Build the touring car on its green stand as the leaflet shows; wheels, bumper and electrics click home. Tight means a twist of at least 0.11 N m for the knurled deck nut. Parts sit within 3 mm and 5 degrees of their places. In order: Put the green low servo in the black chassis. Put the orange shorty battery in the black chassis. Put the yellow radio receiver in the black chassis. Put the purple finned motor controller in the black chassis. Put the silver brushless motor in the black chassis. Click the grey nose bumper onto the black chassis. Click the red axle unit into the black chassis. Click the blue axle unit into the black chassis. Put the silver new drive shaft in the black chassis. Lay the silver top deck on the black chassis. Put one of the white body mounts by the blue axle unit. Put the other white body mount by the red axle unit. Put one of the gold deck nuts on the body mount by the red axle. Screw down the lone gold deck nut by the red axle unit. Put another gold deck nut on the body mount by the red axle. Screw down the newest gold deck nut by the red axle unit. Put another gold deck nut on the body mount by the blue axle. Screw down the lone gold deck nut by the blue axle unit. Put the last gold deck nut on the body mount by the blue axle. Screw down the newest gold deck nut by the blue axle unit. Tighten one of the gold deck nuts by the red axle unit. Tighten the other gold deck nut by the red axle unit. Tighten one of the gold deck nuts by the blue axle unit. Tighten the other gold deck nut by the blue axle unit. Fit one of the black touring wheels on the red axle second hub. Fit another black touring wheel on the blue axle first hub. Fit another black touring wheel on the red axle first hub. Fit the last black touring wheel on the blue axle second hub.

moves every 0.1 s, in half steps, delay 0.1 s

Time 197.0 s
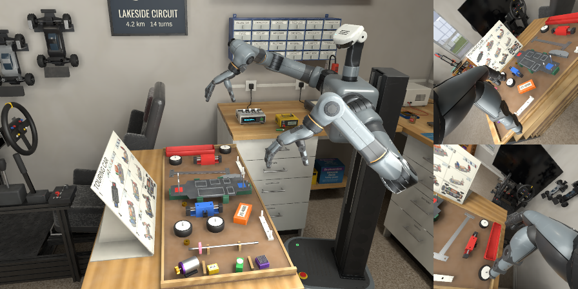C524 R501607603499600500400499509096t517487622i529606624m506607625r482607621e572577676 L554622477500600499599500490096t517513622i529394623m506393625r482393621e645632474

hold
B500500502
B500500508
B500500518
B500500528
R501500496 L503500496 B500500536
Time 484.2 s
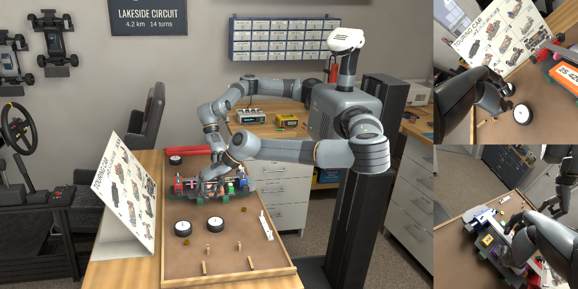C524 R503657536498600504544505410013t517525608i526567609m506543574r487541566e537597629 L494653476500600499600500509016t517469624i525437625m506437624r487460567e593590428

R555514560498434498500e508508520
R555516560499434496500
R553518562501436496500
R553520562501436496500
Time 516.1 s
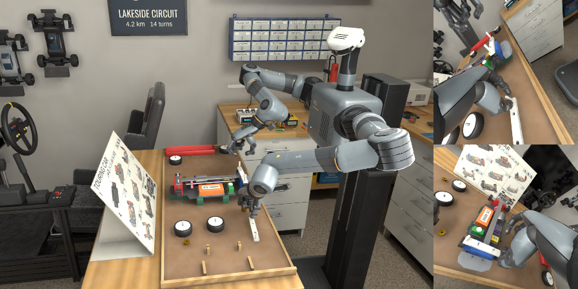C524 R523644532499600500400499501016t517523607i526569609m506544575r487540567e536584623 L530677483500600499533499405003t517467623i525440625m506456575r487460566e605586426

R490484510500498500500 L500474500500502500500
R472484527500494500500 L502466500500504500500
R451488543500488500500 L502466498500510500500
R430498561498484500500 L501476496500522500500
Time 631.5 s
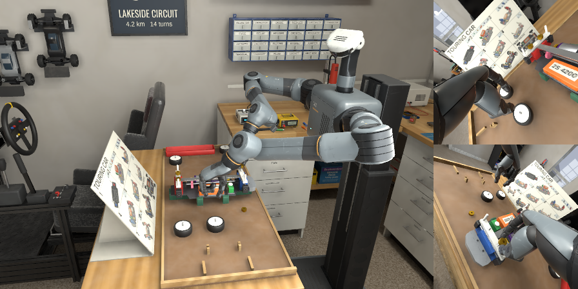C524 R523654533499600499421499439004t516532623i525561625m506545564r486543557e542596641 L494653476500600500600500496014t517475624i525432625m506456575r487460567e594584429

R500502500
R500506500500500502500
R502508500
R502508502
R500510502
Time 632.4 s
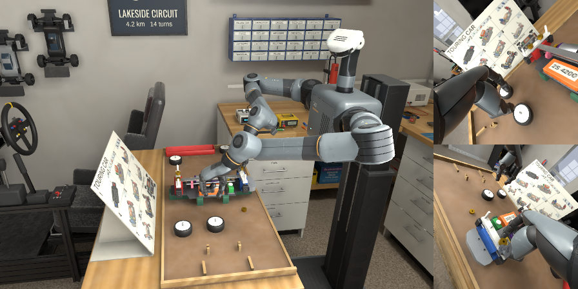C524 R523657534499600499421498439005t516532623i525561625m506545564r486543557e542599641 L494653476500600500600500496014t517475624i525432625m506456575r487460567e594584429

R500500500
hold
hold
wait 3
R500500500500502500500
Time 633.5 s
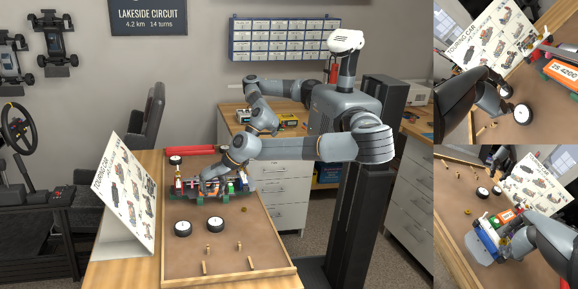C524 R523657534498600498413498450004t516532623i525561624m506545564r486543557e541600639 L494653476500600500600500496014t517475624i525432625m506456575r487460567e594584429

R502500500500536500500
R500500498500534500500t504510498
R500502498502534500500
R500500500502532500500t503508499i499493498e487502465
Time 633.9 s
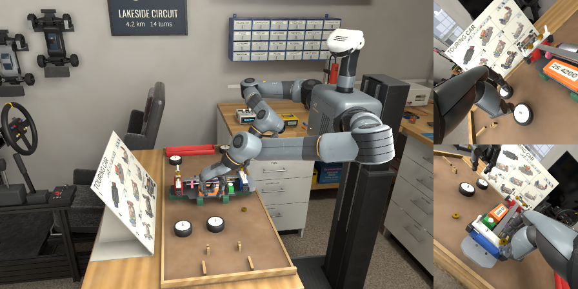C524 R523657534498600498403498474004t516532623i525561624m506545564r486543557e538603634 L494653476500600500600500496014t517475624i525432625m506456575r487460567e594584429

R500500498500522500500t501503499i500498499
R500502498500508500500t500499500i500501500
Rt500499499
Rt500498500i500502500
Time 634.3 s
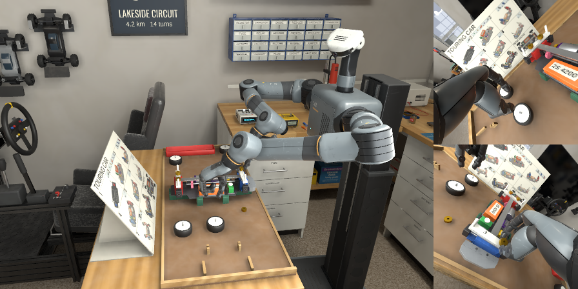C524 R523657534498600499401498487007t515530623i525562625m506545564r486543557e537603629 L494653476500600500600500496014t517475624i525432625m506456575r487460567e594584429

Rt500498500i500502500
Rt500496500i500504500
Rt501497500m500500501r500500501
Rt501497500i500503500m500499505r500499505
Ri500502500m500498507r500497506
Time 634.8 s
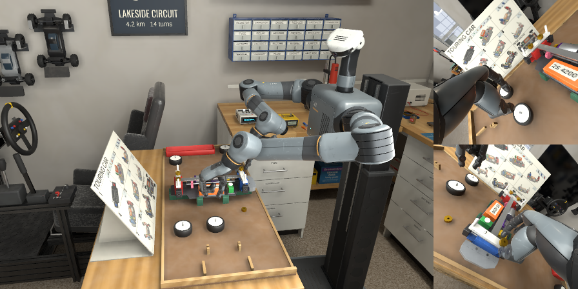C524 R523657533498600499401498486012t515527623i525566625m506545564r486543557e537603629 L494653476500600500600500496014t517475624i525432625m506456575r487460567e594584429

Ri500502500m500499508r500498507
Rm500500506r500499505
Rt501499500m500501504r500500504
hold
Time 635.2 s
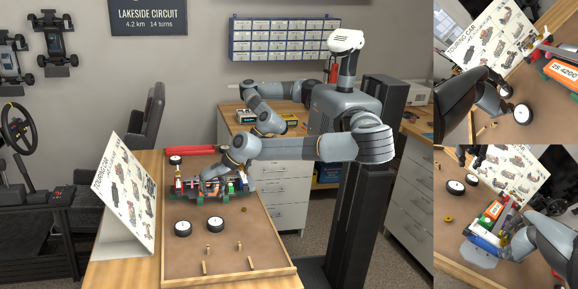C524 R523657533498600499401498486013t516526623i525568625m506543573r487540565e537603629 L494653476500600500600500496014t517475624i525432625m506456575r487460567e594584429

hold
R502498502m500500501
R505498505500500498500
R509498508
R509498508t500500501
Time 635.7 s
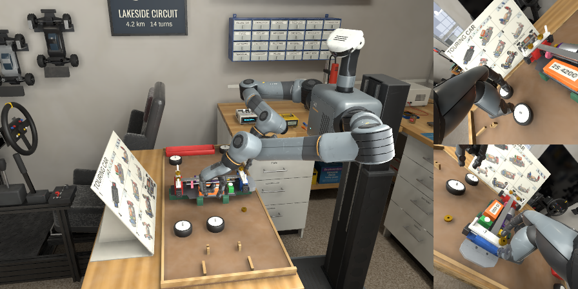C524 R524657534499600499401499486014t517525623i525568625m506544575r487540566e537603629 L494653476500600500600500496014t517475624i525432625m506456575r487460567e594584429

R509498508500500498500
R506498509
R504500511i500498500
R504500513
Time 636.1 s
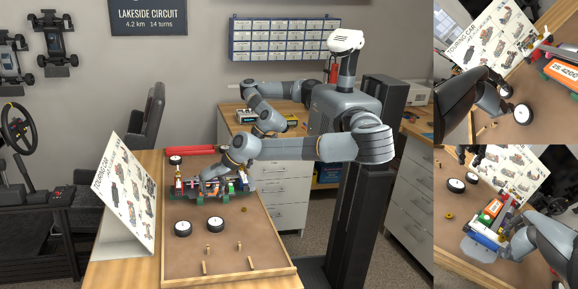C524 R525657536500600499401499486016t517525624i526571625m506544575r487540566e537603631 L494653476500600500600500496014t517475624i525432625m506456575r487460567e594584429

R506500511i500496500
R508500510
R511500508i499494499
R513500507i499493499
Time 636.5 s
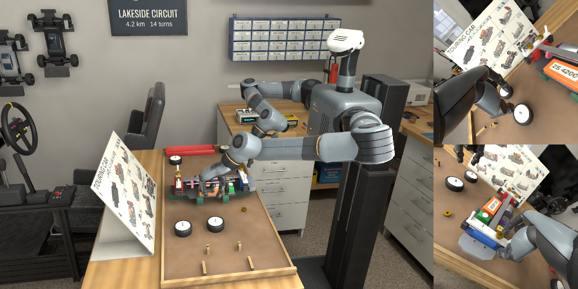C524 R526657538499600499401499486016t517525624i526572626m506544575r487540566e538603633 L494653476500600500600500496014t517475624i525432625m506456575r487460567e594584429

R513500505i499492499
R516500501
R516500499i499491498
R517500495
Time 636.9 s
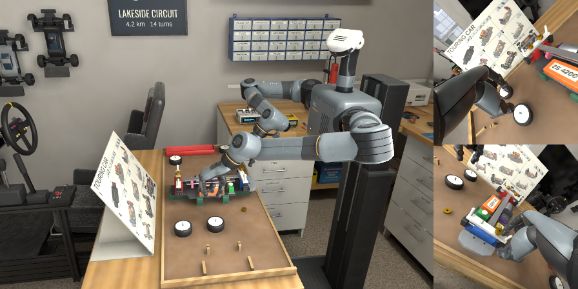C524 R528657540499600499401499487015t517525624i525569626m506544575r487540566e539603634 L494653477500600500600499496014t517475624i525432625m506456575r487460567e594584429

R516500493
R514500491
R511500488
R507500487i500502500
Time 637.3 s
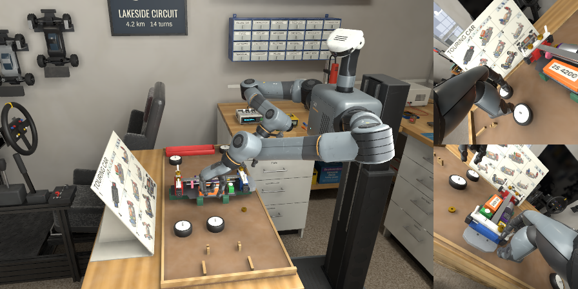C524 R531657539500600499401499487011t517525624i525562624m506544575r487540566e538604633 L494653477500600500600500496014t517475624i525432625m506456575r487460567e594584429

R505500487i500504501
R503500486i500505501
R501500486i501506501
R497500485i501507501e495496487
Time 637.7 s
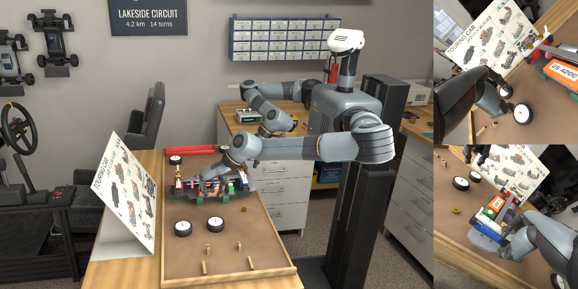C524 R532657536500600499401499486011t517525624i525562624m506544575r487540566e537604630 L495653477500600500600500496014t517475624i525432625m506456575r487460567e594584429

R495500487i501508502e495494485
R492500488i501508502
R490502490i501509502
R487502491
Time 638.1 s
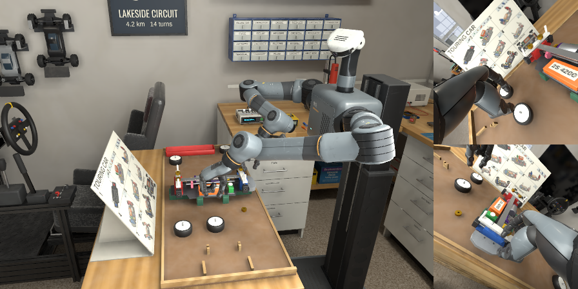C524 R531657534500600499401500486013t517525624i525566625m506544575r487540566e536604628 L495653476500600500600500496014t517475624i525432625m506456575r487460567e594584429

R485502495i501508501
R484500497
R486500499
R487500502
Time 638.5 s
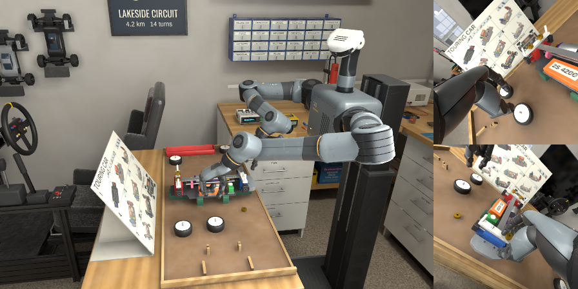C524 R529657532500600499401500486017t517525624i526573625m506544575r487540566e536604627 L494653476500600500600500496014t517475624i525432625m506456575r487460567e594584429

R489500504i500497500
R491498506i500495500
R491500506i499494499
R492500509
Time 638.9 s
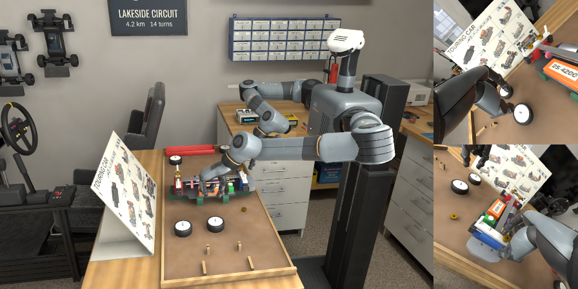C524 R526657533500600499401500486016t517525624i526571626m506544575r487540566e536604628 L494653476500600500600500496014t517475624i525432625m506456575r487460567e594584429

R494500511i500495499
R495500513
R499500514
R502500513i500495499
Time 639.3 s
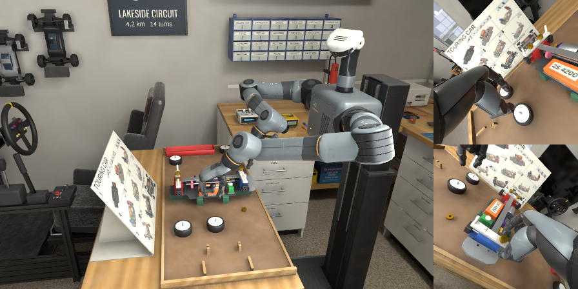C524 R525657535500600499401499486015t517525624i526570625m506544575r487540566e537603630 L494653476500600500600500496014t517475624i525432625m506456575r487460567e594584429

R505500513
R507500514
R510500512i499494499
R513500509i499493499
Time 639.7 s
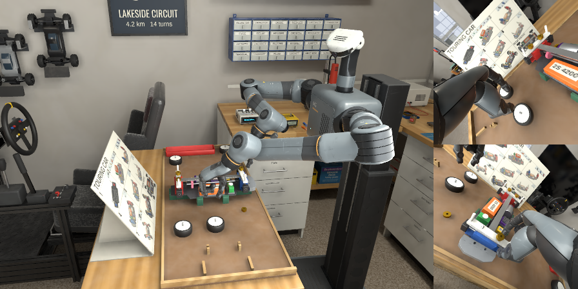C524 R525657538499600499401499487015t517525624i526570625m506544575r487540566e538603633 L494653476500600500600500496014t517475624i525432625m506456575r487460567e594584429

R513500507i499493498
R515502505i499492498
R518502502
R518500500i499492498
